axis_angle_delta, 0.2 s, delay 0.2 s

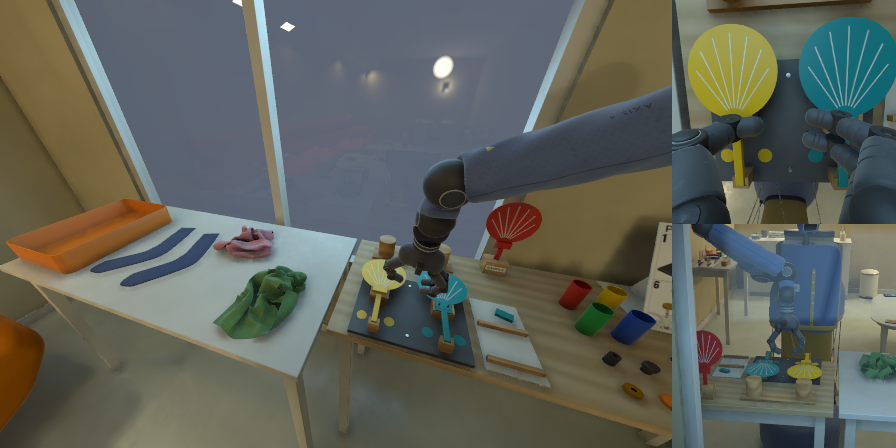R 671 -14 93, 25 5 -97, -5 -100 -6, 47, tips 0 -36 158, 15 34 160, -15 34 159. Camera 141 28 579, 81 30 -50, 34 -94 0

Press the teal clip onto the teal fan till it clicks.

position: 1.5 -9.2 -0.7; rotation: 0.33 -0.84 -0.43 11.4; gripper: 4.8; thumb: 0.0 0.1 0.0; index: 0.0 0.0 0.0; middle: 0.0 -0.1 0.0
